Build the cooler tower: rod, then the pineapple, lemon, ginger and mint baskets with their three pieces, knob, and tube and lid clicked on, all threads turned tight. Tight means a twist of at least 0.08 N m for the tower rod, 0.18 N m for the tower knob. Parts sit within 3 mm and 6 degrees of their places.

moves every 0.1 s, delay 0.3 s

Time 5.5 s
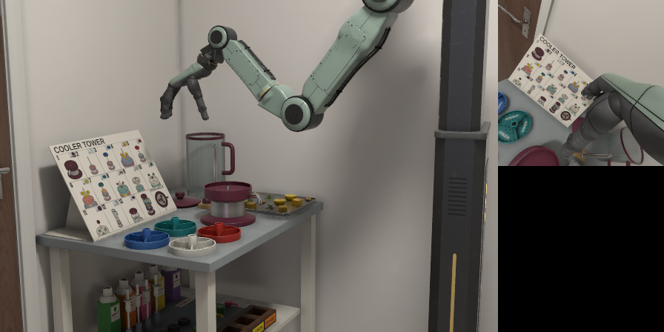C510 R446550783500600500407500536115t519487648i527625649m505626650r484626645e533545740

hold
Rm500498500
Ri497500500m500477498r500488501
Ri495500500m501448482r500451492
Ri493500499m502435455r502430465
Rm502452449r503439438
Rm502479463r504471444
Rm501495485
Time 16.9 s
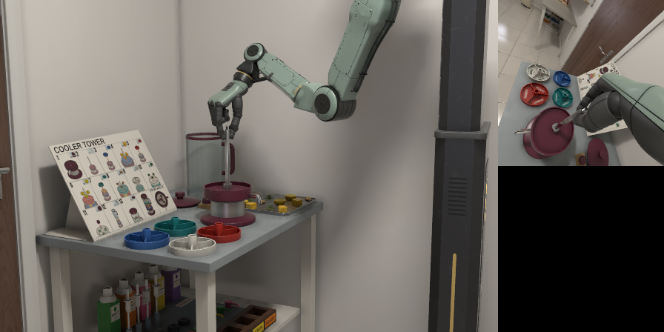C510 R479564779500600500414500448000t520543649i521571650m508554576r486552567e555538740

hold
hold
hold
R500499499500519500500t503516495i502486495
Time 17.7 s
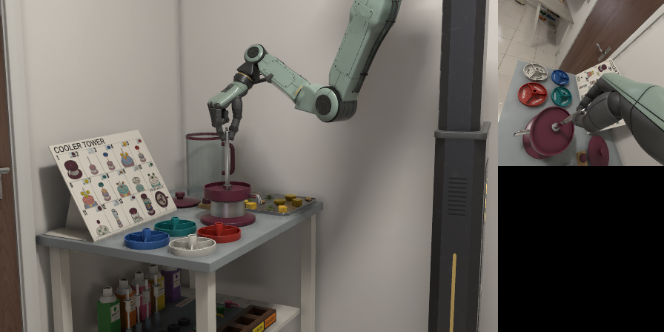C510 R478565780500600500409500459000t520543649i521570650m508554576r486552567e557540737

R500499499501537500500
R500499499501536501500
R500499499501536501500t504514496
R500499499501536500500
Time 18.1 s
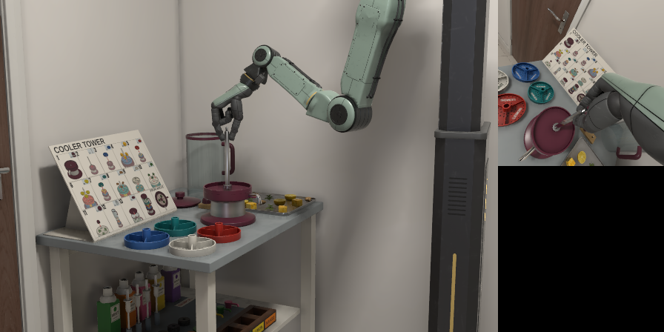C510 R479565779501600500402501519001t519543649i521570650m508554576r486552567e565545725

R499499499500535500500
R499499499500535500500
R500499499501537500500
R499499499501537499500
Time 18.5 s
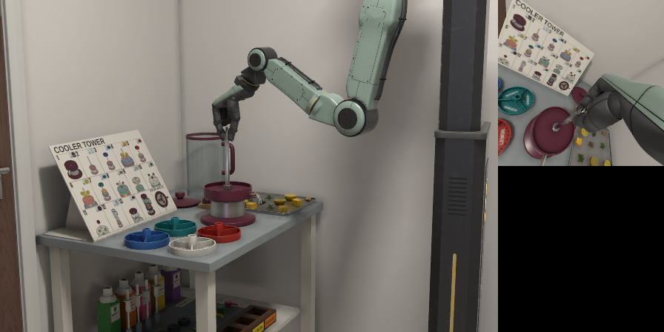C510 R479565779500600500426500568000t520543649i521570650m508554576r486552567e567546718

R499499499500538499500
R499499500500541500500
R499499500500543500500
R500499499500532499500
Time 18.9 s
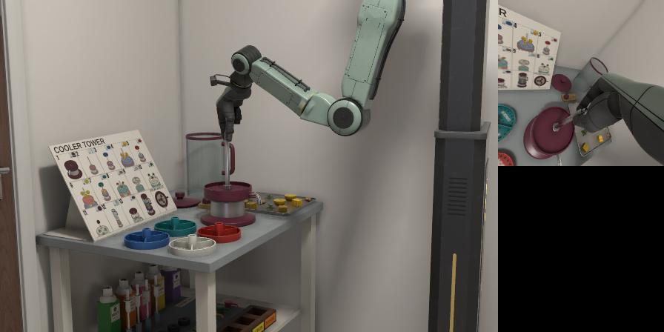C510 R479565779500600500473500596000t520543649i521570650m508554576r486552567e561545718

R499499500500514499500
R500499500500504499500
hold
Rt503512496i501489496
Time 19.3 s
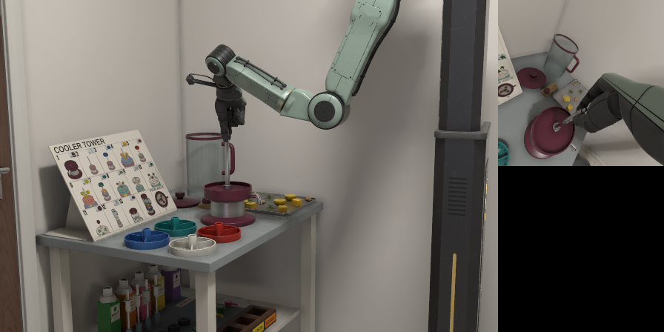C510 R479565779500600500529500596000t520543649i521571650m508554576r486552567e549541720

R499499500500499500500t501506498i501495498
R500499500500497500500t499500500i501500500
R500499500500486500500t500499500i500501500
R500499501500471500500t500499500
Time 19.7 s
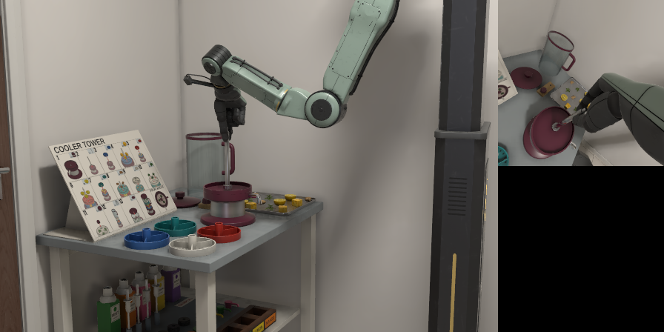C510 R479565779500600500533500595000t520543649i521571650m508554576r486552567e547540720

R500500501500461501500t500499500
R501500500500460501500t500499500i499501500
R501500500500462501500t500495500i499504500m500500501r500499501
R500500501500463501500m500498505r500498506
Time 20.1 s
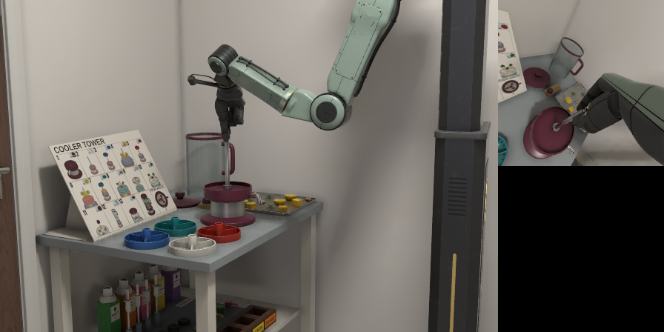C510 R478565779501600500509500600003t520541649i521572650m508554576r486552567e553542719

R499500501500464501500t500497500m500496507r500499507
R500501500500465500500i500500499m500499505r500500508
R500500500500465500500i500499500m500500503r501499506
R500500500500464501500m500500503r501498505
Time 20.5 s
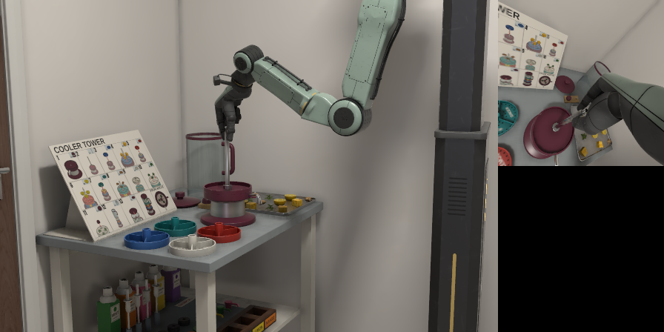C510 R479565779500600500451500587008t520537649i521575650m508554577r486550569e564546718

R500500500500465501500m500500503
R500501500499465500500m500500503
R500500501499463500500m500500503r500500501
R500500501499461500500
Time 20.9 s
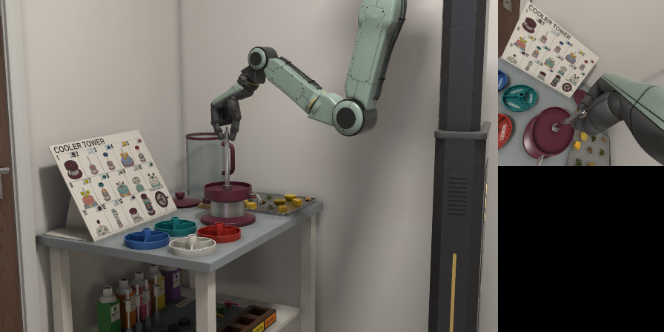C510 R478565779501600501413500549008t520536649i521576650m508552583r487549578e567546720

R500500500499460500500m500500503
R500500500499458500500
R500500500499462500500m499501502
R500500500499479499500
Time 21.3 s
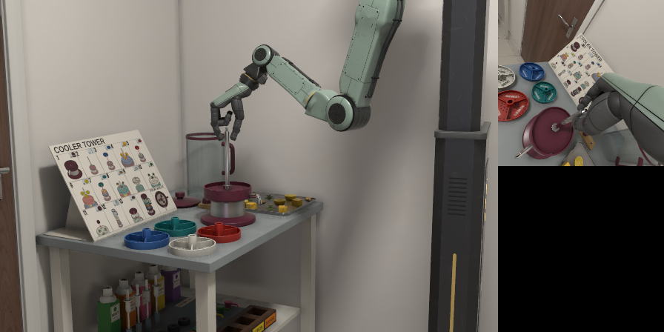C510 R478565779500600501400500494008t520536649i521575650m508551587r487548579e563543729

R500500500499494499500
hold
R501499499500500500500
hold
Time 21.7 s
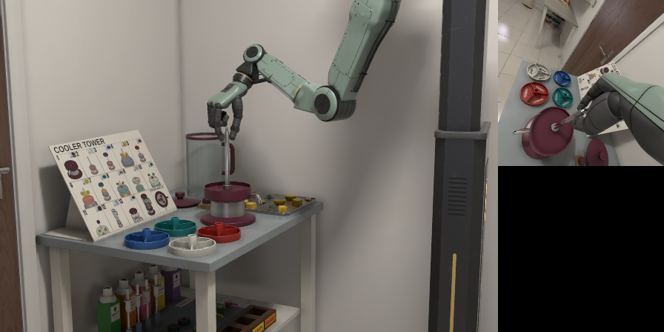C510 R478565779499600500416500446008t520536649i521575650m508552589r487548580e555538740

Rt500504500i501497500
R499500500500502500500t500507500i501494500
R499500500500503500500i501494500
R500500500500503500500i500494500
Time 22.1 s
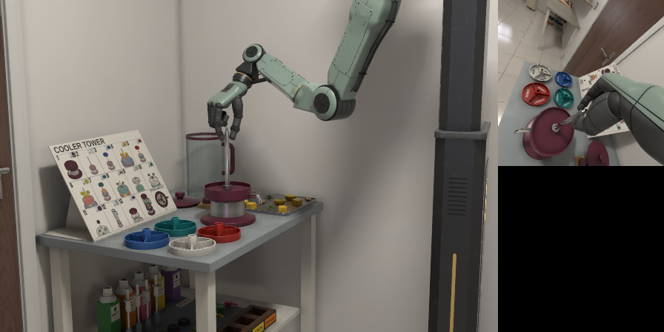C510 R478565779500600500416500445008t520536649i521575650m508552589r487548580e555538740

R500500500500504500500t500504499i500498500
R500501500500504500500t501508498i501494498m500500499r500500499
R500501500500503500500t501512496i502490496m501500496r500500497
R500500500500503500500t501514495i502488495r500500496
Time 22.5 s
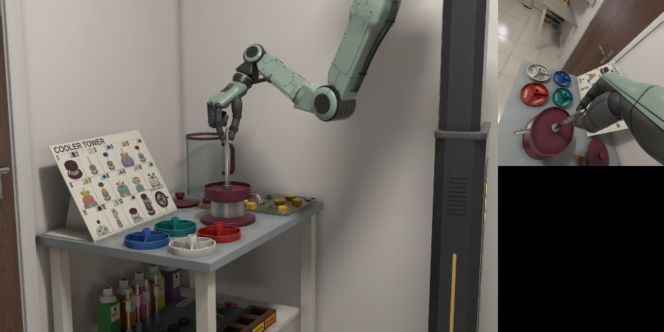C510 R478565779500600500414500448002t520541650i522571651m507552589r487548580e555538740

R500500499500508500500m500500496
R500500499500524500500m500500496r500500496
R500499500500537500500t502513496m500500496
R500499500500540500500m500500496r500500497
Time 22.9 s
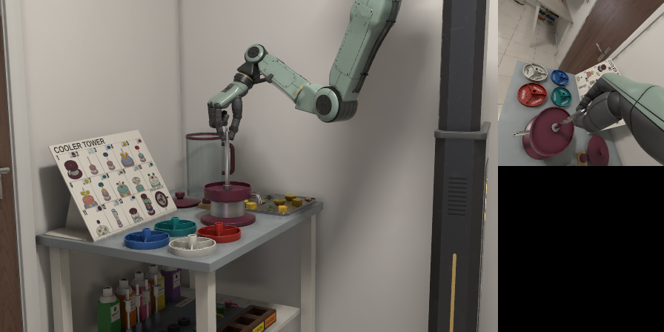C510 R478565779500600500412500453000t519542649i522570650m508552586r487548577e556539738

R500500500501539500500t503513497m500500496r500501497
R500500500501538500500
R500499500501536500500t504513496m500500497r500501497
R500500500501535500500m500501497r500501497
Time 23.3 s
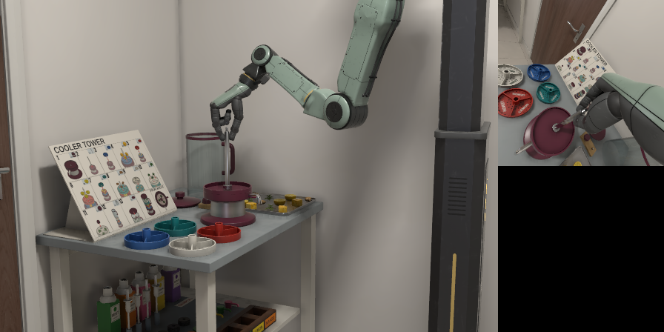C510 R478565779500600499400500499000t518542649i522569650m508553582r487548573e563543729

R500500499501535500500
R500500499500536500500
R500500500500536500500m500501499r499502499
R499500500501536500500
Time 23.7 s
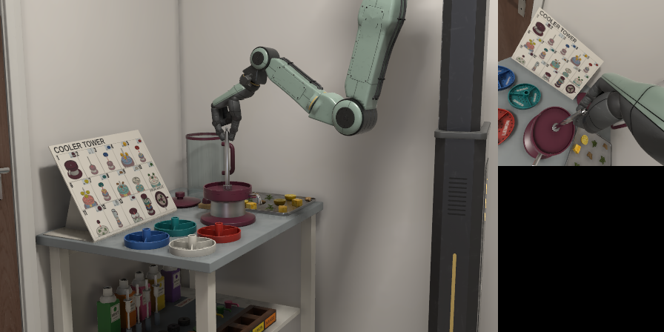C510 R478566779500600500415500553000t518542649i522569650m508553578r487550569e567546720

R499500499501536499500
R500500499500537499500
R499500500500539499500
R499500500500541499500
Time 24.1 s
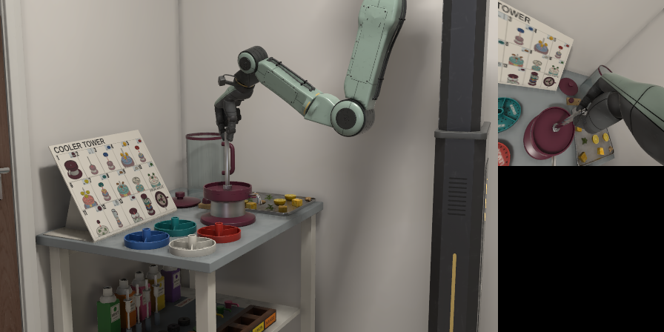C510 R479566779499600500456500590001t518542649i522570650m508554576r486552568e565546717

R499499499500537499500
R499499500500521499500
hold
R500499500499501499500t505513497
